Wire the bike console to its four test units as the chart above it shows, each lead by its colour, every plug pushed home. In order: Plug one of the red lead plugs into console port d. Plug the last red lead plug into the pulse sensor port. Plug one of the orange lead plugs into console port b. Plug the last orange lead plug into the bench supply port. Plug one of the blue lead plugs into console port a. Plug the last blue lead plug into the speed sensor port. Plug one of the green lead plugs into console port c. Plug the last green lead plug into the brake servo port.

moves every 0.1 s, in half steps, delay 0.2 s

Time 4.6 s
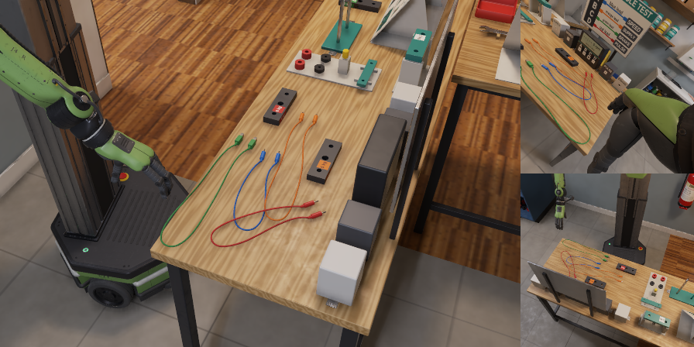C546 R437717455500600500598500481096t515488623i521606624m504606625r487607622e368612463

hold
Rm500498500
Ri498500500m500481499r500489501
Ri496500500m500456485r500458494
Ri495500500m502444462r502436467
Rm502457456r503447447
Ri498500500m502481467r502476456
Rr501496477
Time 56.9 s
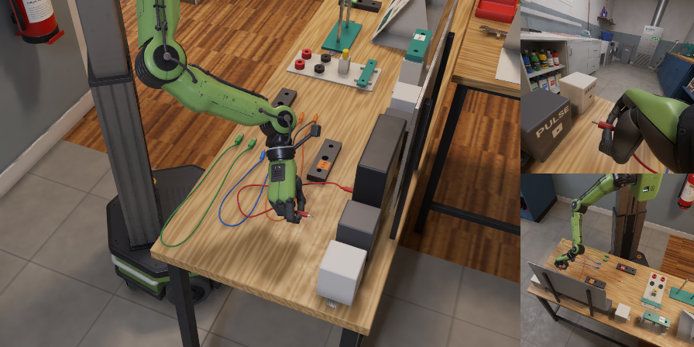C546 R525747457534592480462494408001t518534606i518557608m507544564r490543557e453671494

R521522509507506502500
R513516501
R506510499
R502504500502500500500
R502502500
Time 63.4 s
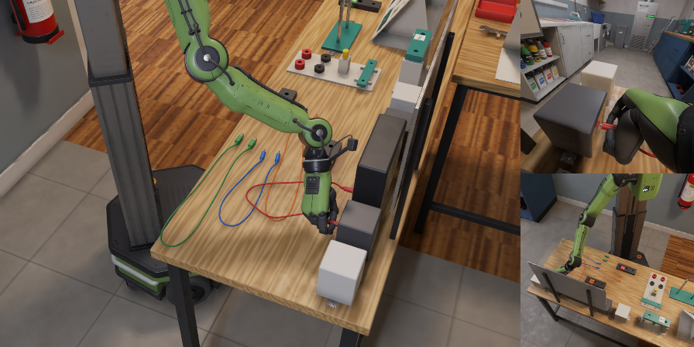C546 R542753453541590487457507410000t513537604i519556606m507545563r490543556e472675504

R526496498
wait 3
R527496499
R526496498
R526496496
R522498497
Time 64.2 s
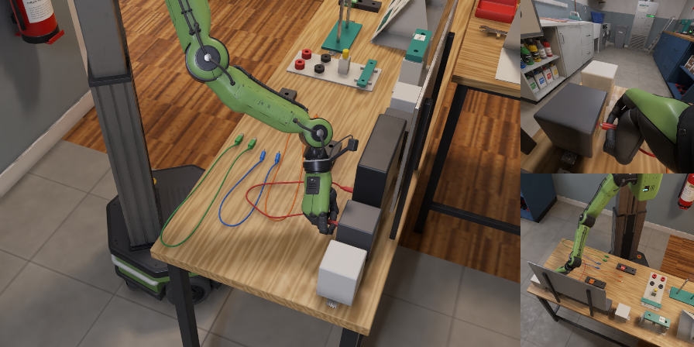C546 R542753453541590487457507410000t512537604i519556607m507545563r490543556e473675504

R520498499
R521496501
hold
hold
hold
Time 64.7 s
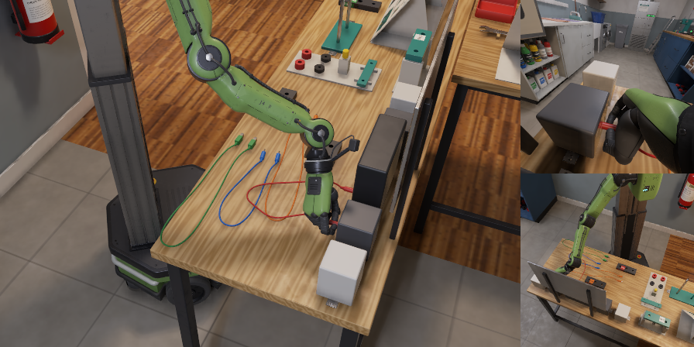C546 R543753453541590488457507410000t513537604i519556607m507545563r490543556e473675504

hold
R512498499
R504500499500500500500t505514493i503485492
R502500500t502505498i501494498
Rt499499500i500501500
Rt500498500i500502500
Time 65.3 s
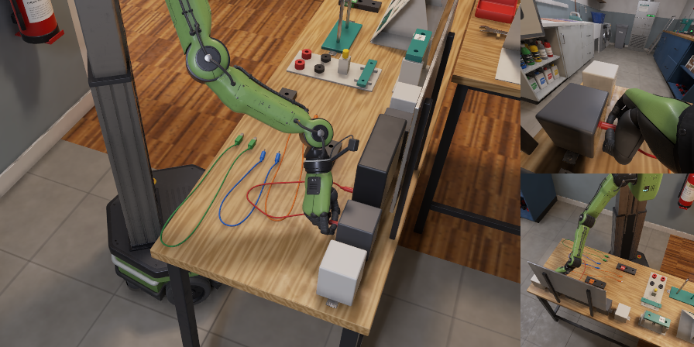C546 R543753453541590487457507410000t513536605i519556607m507545563r490543556e472675504

Rt500497499i500502499
Rt500496499i500503499
hold
R498500500t500499500
Rt502500501i499502501m500499504r500498504
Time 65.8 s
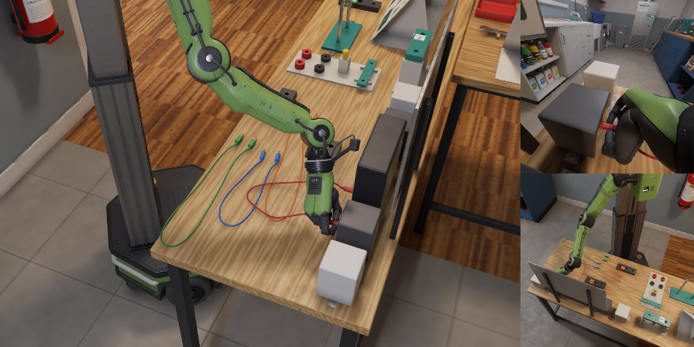C546 R544753453541590487457507410006t513532604i518560607m507545563r490543556e472675504

R496492499498500500500t503500502m500498507r500499505
R494484500t504499502m500498507r500499506
R492474502496500499500i500501500m500499507r500499506
R489468505494502500500i500501500r500499505
R483466506494500500500t501500500m499500504r500499504
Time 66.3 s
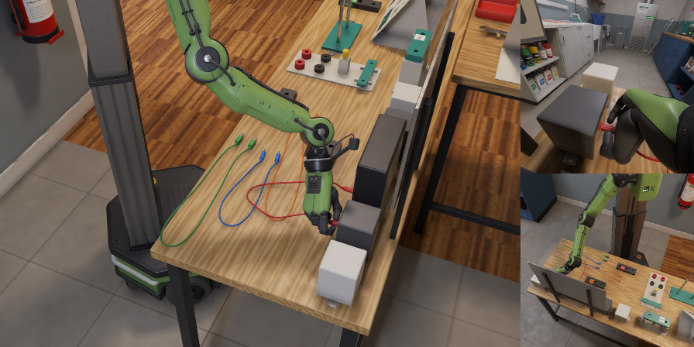C546 R543751453541590486457505410007t516531606i518562608m507543569r490542561e469674502

R484468510494498500500t501498500i500502500
R488476526496490501500
R497482544499480504500
R501488555500472508500
R507494560502468508500
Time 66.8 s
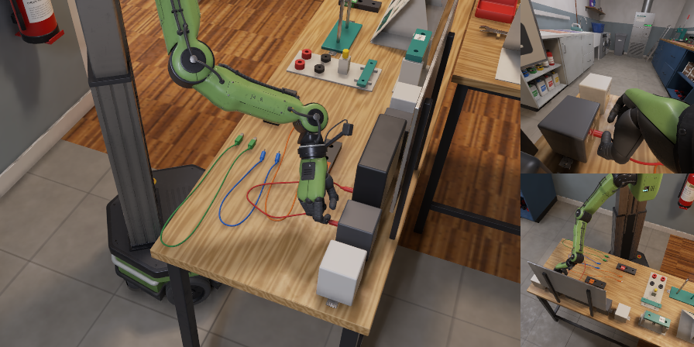C546 R539744457541589483461501408010t517529606i518565607m506543574r490540566e461672497

R510500564504466507500
R510500564504466507500
R509500562504468507500
R506500558503470505500
R504498559501470506500
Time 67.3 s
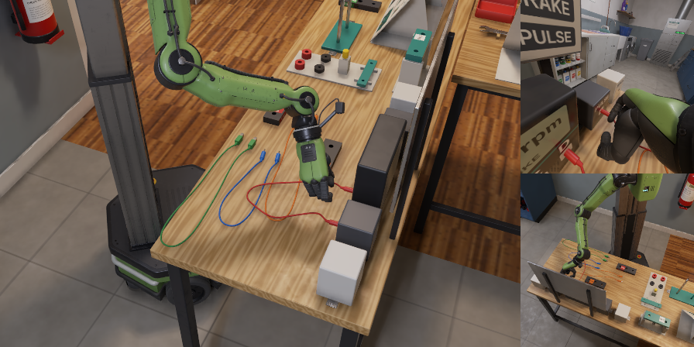C546 R541742473538592496489500401010t517529606i518565607m506543574r490540566e456673497

R504496559501468506500
R502494559501468504500
R500496558501470504500
R498494558501470504500
R498492558500470502500
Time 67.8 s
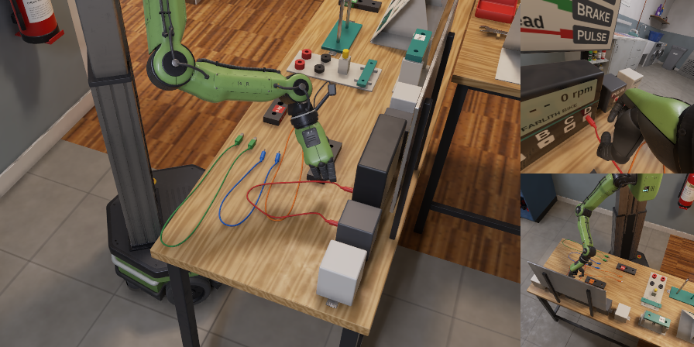C546 R542741489532594508519502402010t517529606i518565607m506543574r490540566e451674498

R496490557500470502500
R495488555499470502500
R496490549498474500500
R495492538500480500500
R497496521
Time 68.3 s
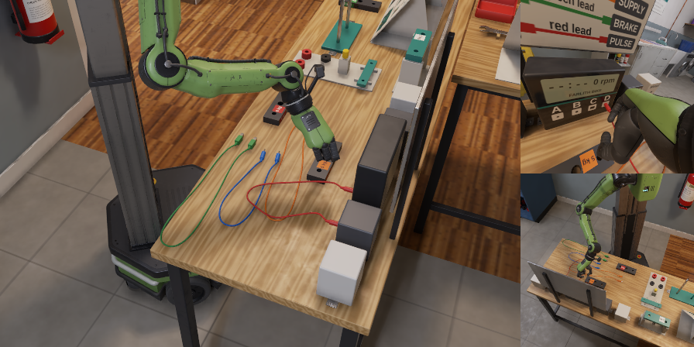C546 R541738503527595515543502410010t517529606i518565607m506543574r490540566e447675498

hold
hold
hold
B497500505
B487500519
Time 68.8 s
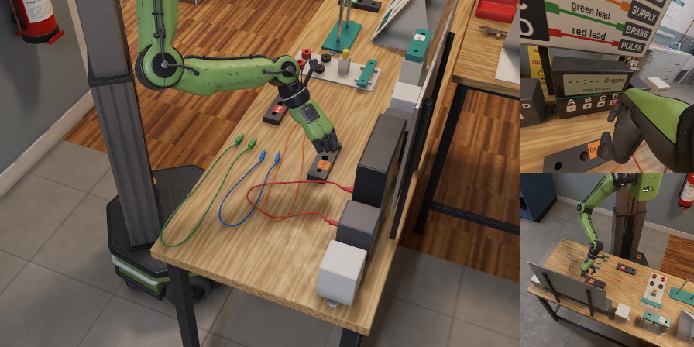C546 R541738506527595517547502412010t517529606i518565607m506543574r490540566e447675499

R499500502 B476499537
R497498503 B468499548
B468499545
B474499535
B487500518
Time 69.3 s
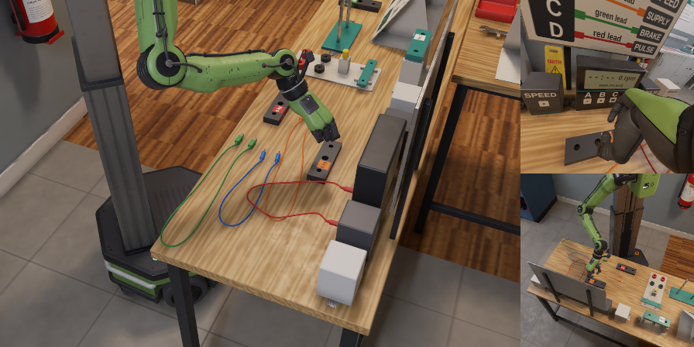C546 R539737520524595520559502419010t517529606i518565607m506543574r490540566e447675500

R506502497
hold
R502502502
hold
hold
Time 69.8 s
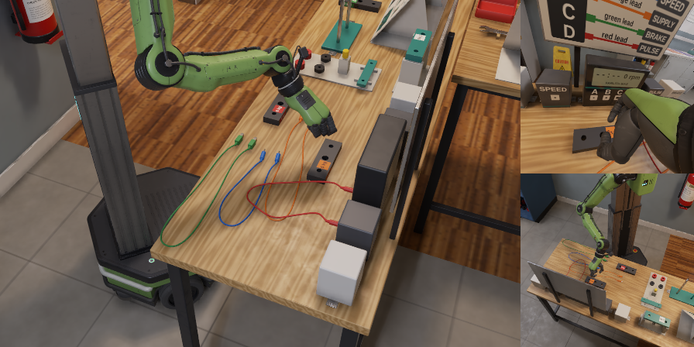C546 R539738521524595521560502420010t517529606i518565607m506543574r490540566e446675499

hold
hold
R496510518500490502500 B500500500
R487518535502482502500
R480524552502474502500
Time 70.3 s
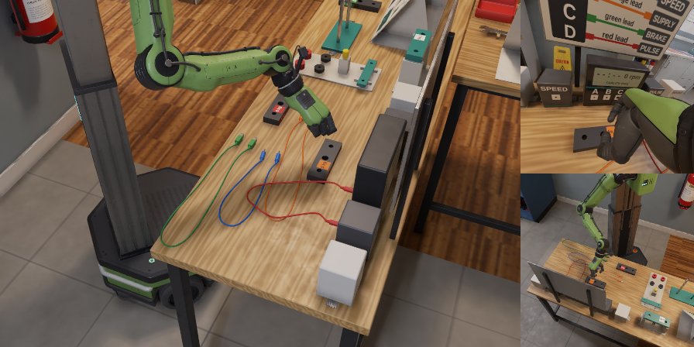C546 R539738523523595521562502422010t517529606i518565607m506543574r490540566e446676500

R479526558502468502500
R480528564500466500500
R478528566500466500500
R478524568502466498500
R476522568501466494500
